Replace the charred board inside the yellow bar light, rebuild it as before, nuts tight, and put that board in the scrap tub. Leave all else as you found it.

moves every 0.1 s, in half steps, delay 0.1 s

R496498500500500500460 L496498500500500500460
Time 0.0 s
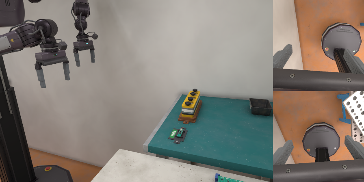C518 R416549453500600500449500414110e328516451 L427546543500600500449500414110e419427598

R496506502500508496460 L485498505501514506460
R497518506501520490460 L467496513506538517460
R495526506501526488460 L456494520507556525500
R494526503501528488460 L453494523505564529460
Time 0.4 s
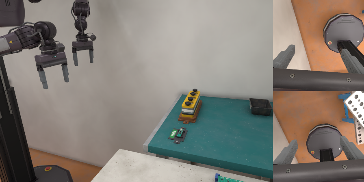C518 R416552454506600500438504421076e324517451 L421546546489599505429495430084e421424595

R491526505501528488460 L457494532501572528460
R491526505499530486500 L461494544497582530466
R487526505500532484500 L475496552489588525500e502476484
R485526505502534484500 L490502555482590518500e495474493
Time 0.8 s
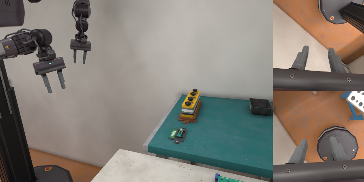C518 R415558455516599498422511438036e317519449 L414545555474595514404476484036e423420590

R482526502504536484500 L504510557479588510500e490478501
R478528502504538484500 L519518554476586500500e483480510
R472528501502542482500 L527528549475586489500e483484510
R468526499502546480500 L532540541476586481500e491492507
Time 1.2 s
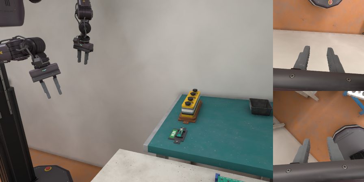C518 R410565456527596493410523464036e307519447 L418549567482598512416479551036e419415592

R462526496504548480500 L529554527481588474500
R456524496506548481500 L525568509489590469500
R450520495508548483500 L516572484497584472500
R448516495510548485500 L504568458502572476500e496604544
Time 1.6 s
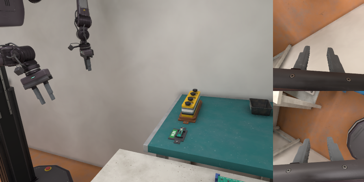C518 R401570455537592486407537500036e295518446 L423564569508600506464498593036e421425595

R446516496511548487500 L500550460504552482500e472594557
R444514498513548489500 L498524476503528488500e467562545
R450514499519546496500 L496508483501514494500e470544535
R460514502524544504500 L496506483500508496500e462540536
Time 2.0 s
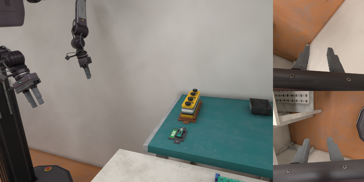C518 R390573455537591482417541538036e285516452 L423571563519598504490497599036e415441605

R472512501528540517500 L502504496504506496500e445546543
R482508500530534525500 L503506494504508496500e429556547
R490500501527532529500 L497514470502516496500e417588542
R490492499525534529500 L494524441505528494500e413618523
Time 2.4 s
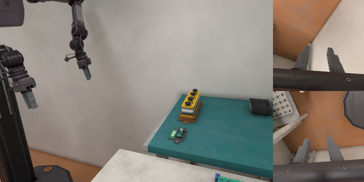C518 R385575455518598495428517567036e292518457 L424574560522597505498495600036e400455615

R490490497521538526500 L492526419509540493500e426628496
R490490497516544522500 L492524403511544491500
R492492497510548517500 L496516385513546493500
R494494499507548513500 L499508375513548495500
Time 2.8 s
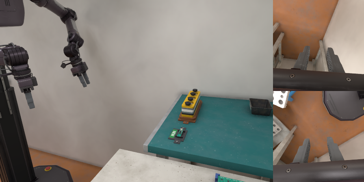C518 R384573455501600505453496588036e303519448 L423579539528596505530486594036e388483609

R494496499503548510500e512500483 L499496371512548497500
R492498499499546506500 L501486371512544499500
R490500501498542504500e496500500 L499478377512540503500e477596391
R492502499498540502500e494500503 L497472391511538509500e452592378
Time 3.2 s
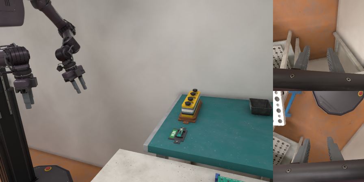C518 R383573455497600506487494599036e303519445 L424577510530595504560478577036e387504588

R490504497496538500500e494500503 L493474411509534513500e437580373
R490504497496536500500e492500501 L489480431506530517500e426560376
R490504497496532500500e492500499 L481490452504524521500e421540391
R490504497496530500500e494500497 L473500469500520522500e425522410
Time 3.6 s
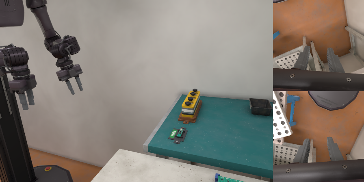C518 R381574454499600504515497599036e301519445 L422573494518598503579484559036e371518562

R488504497494530499500e496498496 L466508482498518524500e433508425
R488506497494530499500 L459514490497518526500e436500435
R490504497496520500500 L466512495498512520500e456498457
R494500497498508500500 Le484498482
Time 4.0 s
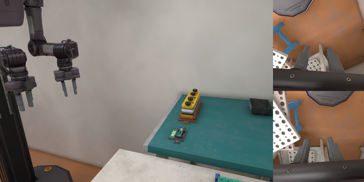C518 R379575453499600500535500594036e300518444 L414575491500600500587500549036e357519548

L496500502
R500500502
L500498502
hold
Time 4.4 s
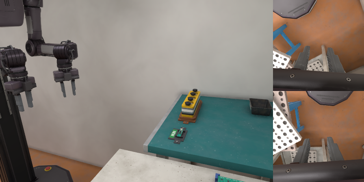C518 R379575453499600500536500593036e300518443 L414576491500600500587500549036e357519548

hold
R496498502
hold
hold
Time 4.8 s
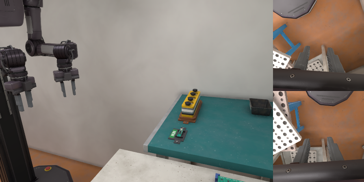C518 R379575453499600500536500593036e300518443 L414575491500600500587500549036e357519548

R498498502
B501500500
B505502501
B510504503
B515506505
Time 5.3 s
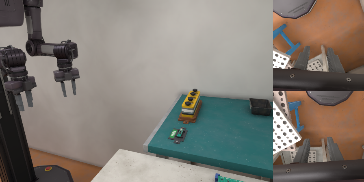C518 R381575453500600500535500594036e303518443 L416575491500600500587500549036e359519548

B520507506
B524509507
B528510509
B532512510
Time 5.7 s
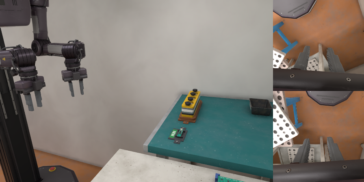C518 R394575453499600500533500594036e315518440 L428575491500600500586500551036e369519546

B536514511
B540515513
B543516514
B546517514
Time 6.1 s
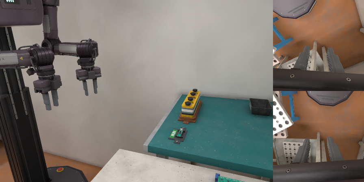C518 R414575452499600500529500596036e337518437 L447575492500600500584500555036e386519545

B549519515
B551520516
B553520517
B555521517
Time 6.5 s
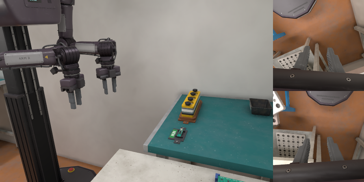C518 R441575453499600500525500597036e364518434 L472575495500600500581500559036e408519544

B556521517
B557522518
B557522518
B557522518
